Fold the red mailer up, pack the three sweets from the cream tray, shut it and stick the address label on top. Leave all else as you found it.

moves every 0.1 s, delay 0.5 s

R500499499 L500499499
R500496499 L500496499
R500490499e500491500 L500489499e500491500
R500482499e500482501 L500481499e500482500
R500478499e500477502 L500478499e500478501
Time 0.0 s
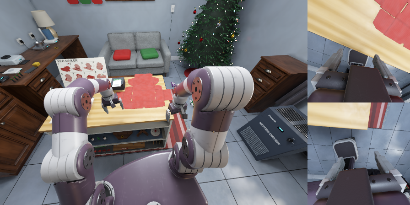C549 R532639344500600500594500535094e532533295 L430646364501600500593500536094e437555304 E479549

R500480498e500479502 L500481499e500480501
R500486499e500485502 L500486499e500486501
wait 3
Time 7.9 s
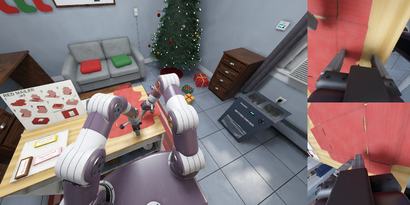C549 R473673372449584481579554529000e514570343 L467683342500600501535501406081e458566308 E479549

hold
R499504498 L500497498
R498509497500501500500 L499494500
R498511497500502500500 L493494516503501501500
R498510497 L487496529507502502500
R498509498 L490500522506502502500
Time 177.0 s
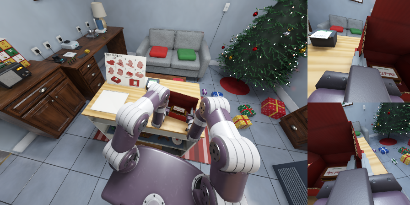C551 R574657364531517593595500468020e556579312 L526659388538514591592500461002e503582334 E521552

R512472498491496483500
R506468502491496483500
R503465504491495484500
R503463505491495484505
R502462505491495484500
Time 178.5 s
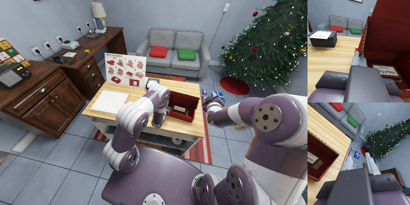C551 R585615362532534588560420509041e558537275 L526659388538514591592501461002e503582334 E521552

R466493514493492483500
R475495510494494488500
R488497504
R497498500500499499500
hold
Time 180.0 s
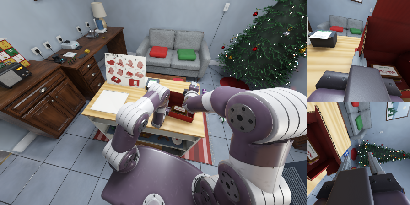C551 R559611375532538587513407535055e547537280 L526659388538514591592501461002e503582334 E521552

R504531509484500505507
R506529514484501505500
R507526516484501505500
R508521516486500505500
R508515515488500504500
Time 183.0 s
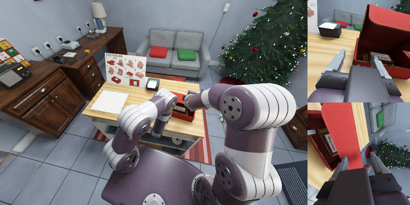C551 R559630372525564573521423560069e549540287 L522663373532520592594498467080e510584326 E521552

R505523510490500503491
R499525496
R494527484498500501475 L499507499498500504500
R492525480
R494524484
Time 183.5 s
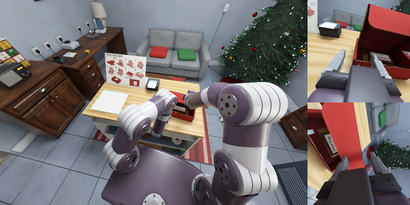C551 R561634377524569569523427565069e550544293 L522663373532520593595497467080e510584326 E521552

R496524488499500500503
R496523489
R498514493
R499506497500499500497
hold
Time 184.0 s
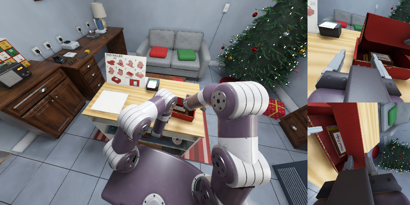C551 R559645373522574564525432569036e549547297 L523663374532520593595497468080e511584327 E521552

R500501501499500500490
hold
R500501501500500500508
hold
hold
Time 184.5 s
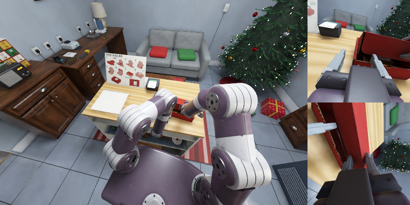C551 R558653368522574564524432569039e548550298 L522663373532520592595497468080e510584326 E521552

R498504493
R495508484499500500508 L499506499
R493512480 L499501499
R492516479499500500516 L498496497
R493522483 L490490488500501507500
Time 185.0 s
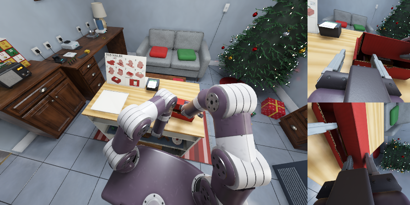C551 R558653368523574564524432569039e548550299 L522663373532520592595497468080e510584326 E521552

R495527487499499501505 L481485479501502510500
R497530492 L473487490503503514500
R499528496 L470491507505504517487
R500520499500500500500 L468493517506505518500
R500512499 L468494519506505518486
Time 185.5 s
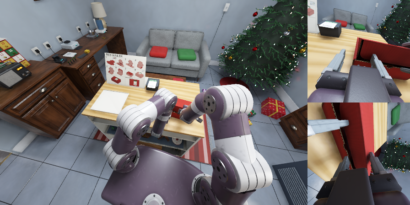C551 R555657360523574564525432569065e545551298 L522663372532522592594498467080e510582325 E521552

R500505499 L470494519506505519500
L473495519506504519490
L479498521506504519500
L485501523506503519495
L491503525506503519500
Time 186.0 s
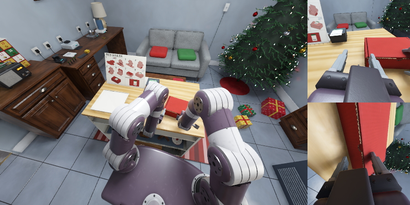C551 R554671357522574564524433570070e543561305 L509657371532525591589524462067e498576330 E521552

L495505526505502519500
L496505527505502519500
L496505527505502519500
L496505527505502519500
L497505526505502519500
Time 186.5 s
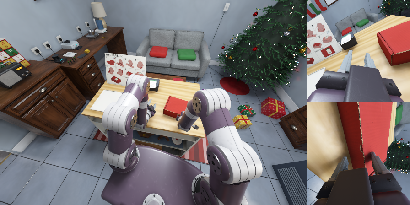C551 R554672357522573564524432569071e543562305 L496656383531526591571557459039e481573338 E521552

L497505526505502519500
L496505526505502519497
L496504527505502519497
L497504526505502519500
L497504526505502519500
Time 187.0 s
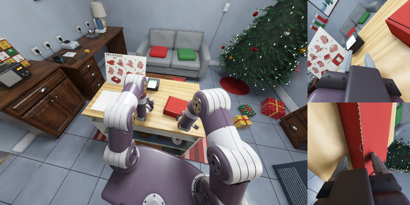C551 R554672357522573564524432569071e543562305 L494659397526527593545582464039e478575342 E521552

L497504524504502518500
L498502515503501511500
hold
L501499499500500500500
L501499499
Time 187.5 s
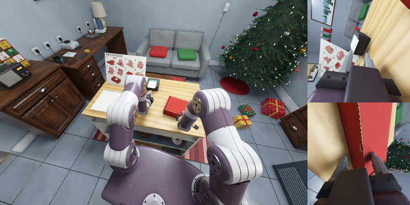C551 R554672357522573564524432569070e543562305 L492663413520526594509595472036e477580346 E521552

hold
L500500503
R500498499 L500501521
R502494498499500500500 L500502539500500500494
R511492495499501500500 L501501536
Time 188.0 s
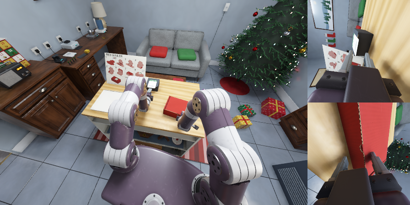C551 R554672357522573564524432569071e543562305 L491664419518526595495597475036e477582348 E521552

R521491491500503500500 L502499522500500501490
R527491488500504500500 L503498508
R527493488500503500500 L502498501500500500480
R517503492500502500500
R506512497 L500498499499500500500
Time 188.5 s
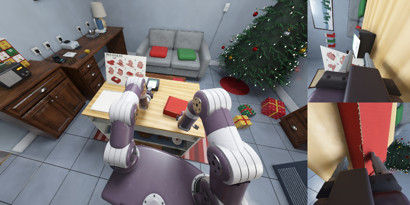C551 R554671357522574564524433570070e544561305 L491665428518526595496597475030e476585350 E521552

R501517500 L500490500495500501500
R500516500 L500476500492500502500
R500511498 L500460498492500502500
L500456496493500502500
R500510497 L500471498
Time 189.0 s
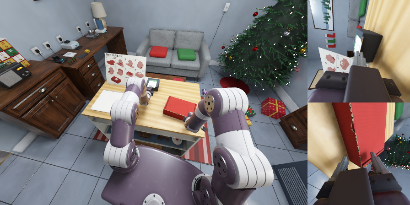C551 R565669352525574562528433569070e551558303 L491664435518525595495597475000e476587352 E521552

L501489500498500500500
hold
L501499500
hold
hold
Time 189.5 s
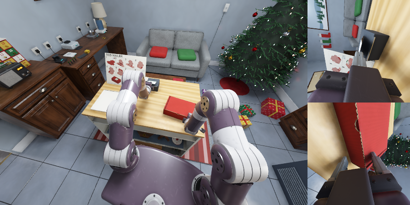C551 R566672354526571565527430566072e551563307 L492650434518536592493593465000e475571346 E521552

hold
L501499501
hold
hold
hold
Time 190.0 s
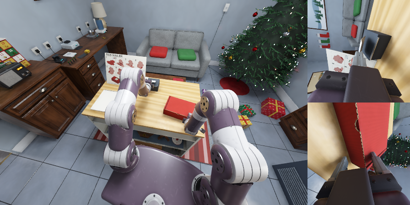C551 R566672354527571565527429565072e551564307 L492648434518537591493593463000e475568344 E521552

L516500483500501500500
L532500466500503500500
L539499459500504500500
L539500459500504500500
L539500460500504500500
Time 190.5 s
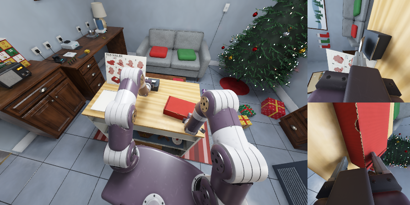C551 R566672354527571565527429565072e551564307 L492647434518537591493593463000e475568344 E521552

L539500460500505500500
L539500459500505500500
Re502502501 L539500460500504500500e527494483
L539501460500504500500
L539501459500505500500
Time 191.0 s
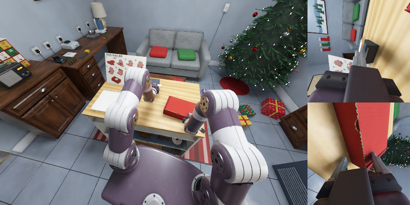C551 R566672354527571565527429565072e551564307 L508648416523537590491593464000e486563336 E521552

L539501459500505500500
L538501460500504500500
L536502462500504500500
L530505466500504500500
Re502502507 L517514477e510503489
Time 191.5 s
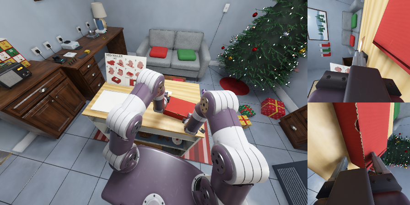C551 R566673354527571565527429565072e551564306 L525648397528537588489593464000e497561328 E521552

Re502502506 L505521488e514517500
L498524493
L498522493
L498518494502501499500
L498514495503500498500
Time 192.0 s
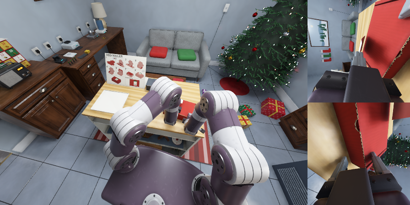C551 R566673354527571565527429565072e550564307 L544650375535537586486593465000e511563315 E521552

L498509497502500499500
L500503499501500500512
hold
hold
hold
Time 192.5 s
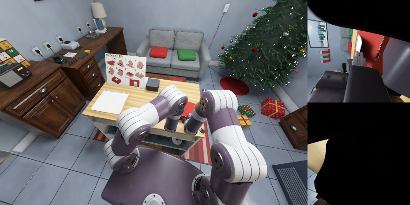C551 R566673354527571565527429565072e551564307 L544660371536536586486593467000e516571316 E521552

L500500499
L496498490
L492496482
L494496486
hold
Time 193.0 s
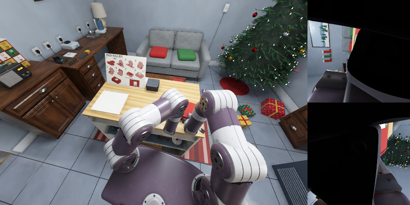C551 R566673354527571565527429565072e551564307 L543663371536534587487594469012e517575317 E521552

hold
hold
hold
hold
L500501500
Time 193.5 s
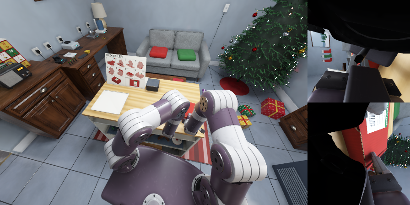C551 R566673354527571565527429565072e551564308 L541661365536534587487594469012e518573314 E521552

hold
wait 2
L509499519498500501488
L518498538497500501500
L521497547496500501500
L520498546496500502500
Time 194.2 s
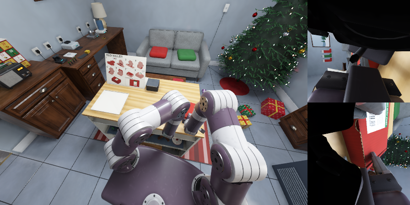C551 R566673354527571565527429565072e551564307 L541662365536534587487594469012e518574313 E521552

L518501544496500502500
L516504541496500501500
L511508526
L504512509
L497509492
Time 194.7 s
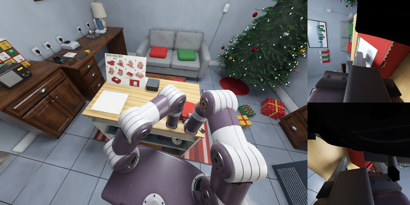C551 R566673354527571565527429565072e551564307 L548661380535538586486592465000e515573319 E521552

L493505482
L490506476
L490506474
L489506474
L489506474
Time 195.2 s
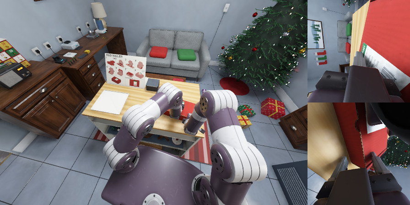C551 R566673354527571565527429565072e551564307 L554664394535541584485591462000e514577327 E521552

L489506475
L489506474
L488506472
L490506476499501501500
L493505484
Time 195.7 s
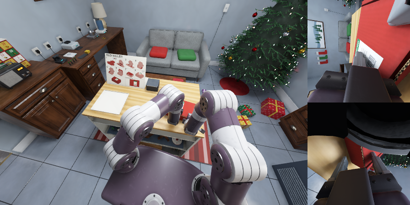C551 R566673354526571565527429566072e551564307 L549665383535540584485591462000e515575323 E521552

hold
hold
hold
R501502499 L499496499
R502493495 L496488499
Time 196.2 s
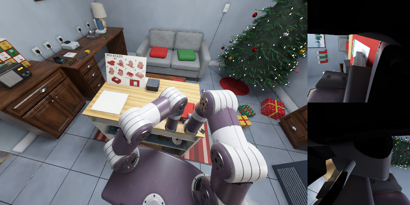C551 R565673353526571566526429566072e551564307 L545665372535540585485592463000e517574317 E521552

R510482483497501501500 L479481499498500501500
R518472469501501500508 L458481497497500501524
R523469461502501499500 L447482495497500501500
R524470461502500499508 L446483496498500501540
R524470462503500499500e518476458 L446484497498500501523
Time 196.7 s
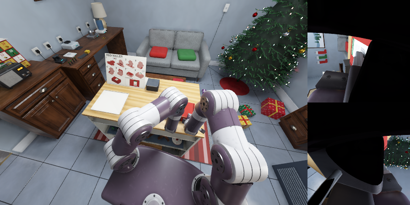C551 R565673353526572564527431567070e550564306 L544664371535542584484591462000e516573316 E521552

R523472465503501498508e513479451 L446484498497499501540e457479507
R514482476 L445483497497499501540e452479503
L450484497498500501517e452481495
L468491498499500501500
R500500500 L487497500
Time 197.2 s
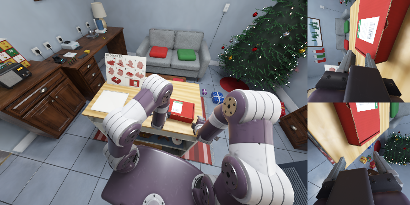C551 R575659336526571565527430566086e558551293 L521654369535546582482589457047e501560319 E521552

hold
hold
hold
hold
L499499499
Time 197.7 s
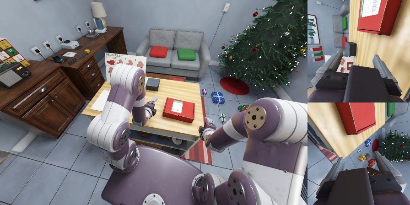C551 R581652328528569567526428564094e562544279 L499647368534550580481587454094e479549318 E521552

L499499499
hold
hold
hold
hold
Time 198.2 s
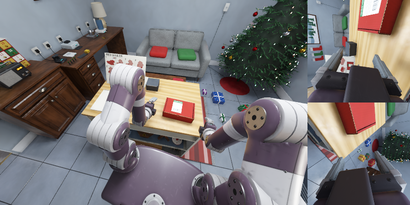C551 R580652328528569567526428564094e561544279 L499647368533550580481587454094e478549318 E521552

hold
hold
hold
hold
hold
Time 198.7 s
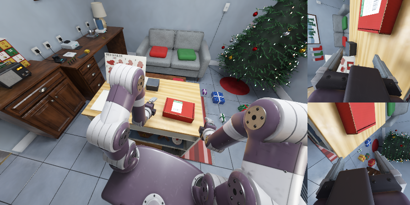C551 R580652328528569567526428564094e561544279 L499647368533550580481587454094e478549318 E521552

hold
hold
hold
hold
hold
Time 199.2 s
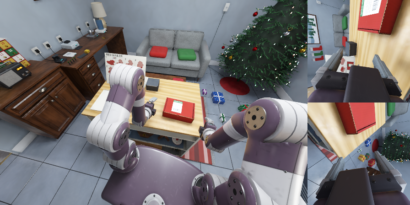C551 R580652328528569567526428564094e561544279 L499647368533550580481587454094e478549318 E521552

done
